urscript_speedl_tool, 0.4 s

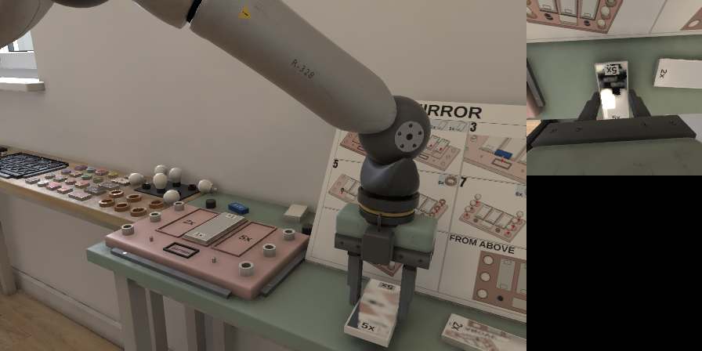R 146 306 429, 0 100 0, 87 0 -49, 51. Base. Camera 1061, 0 30 95, 100 1 0

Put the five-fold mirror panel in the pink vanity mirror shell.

speedl(in_tool([0.008, -0.205, -0.061, 0.00, 0.00, 0.02]), a=5)
rq_move(160)
set_base([0.000, 0.000, 0.000])
